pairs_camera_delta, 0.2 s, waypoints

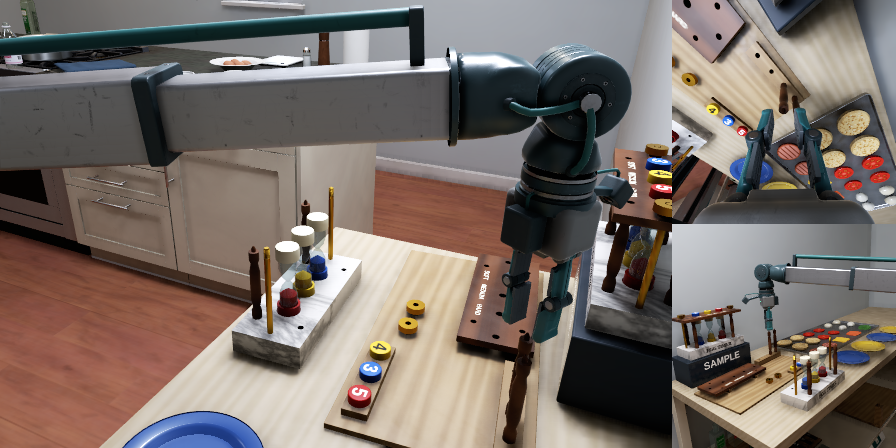R 198 94 565, -1 90 43, 54 37 -76, 26. Base. Camera 488, 1 -90 -43

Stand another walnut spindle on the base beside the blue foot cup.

position x=+0 y=+7 z=+4 rotation rx=+0.0 ry=+0.1 rz=+0.0
